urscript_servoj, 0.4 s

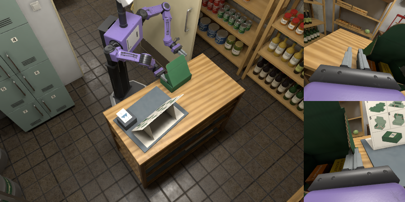R joints 99 -5 36 108 -25 144 98, 498 -98 958, 92 -38 -8, -38 -92 0, 5. L joints 61 71 86 129 -45 52 99, 537 186 1013, 94 -29 -19, -27 -96 12, 19. Torso joints 816. Base. Camera 980 -1237 2583, -26 46 -85, 89 46 -2
servoj([1.7200, -0.0854, 0.6271, 1.8847, -0.4359, 2.5140, 1.7095]) # right
rq_move(242) # right
servoj([1.0613, 1.2460, 1.4946, 2.2506, -0.7875, 0.9081, 1.7199]) # left
rq_move(204) # left
set_torso([0.816])
set_base([0.000, 0.000, 0.0000])

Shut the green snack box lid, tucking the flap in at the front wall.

servoj([1.7187, -0.0861, 0.6275, 1.8825, -0.4349, 2.5131, 1.7081]) # right
rq_move(255) # right
servoj([1.2937, 1.2061, 1.5745, 2.3486, -0.1740, 1.1665, 1.4586]) # left
rq_move(82) # left
set_base([0.000, 0.000, -0.0002])
